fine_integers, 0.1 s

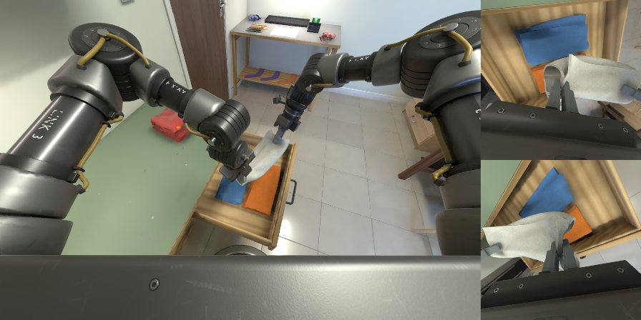R 578 -150 887, -19 29 -94, 70 -63 -34, 9. L 429 -8 887, 30 -18 -94, 67 -66 34, 5. Base. Head 0 54. Camera 123 1 1383, 58 0 -81, 0 -100 0
57788,-14953,88655,-25539,-11175,851,913,42913,-810,88679,26095,11123,3014,495,0,0,0,11,9509

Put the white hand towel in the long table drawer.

57429,-14734,87537,-25224,-12089,1077,515,41719,-1844,87562,25747,12053,3162,0,0,0,-5,27,9499
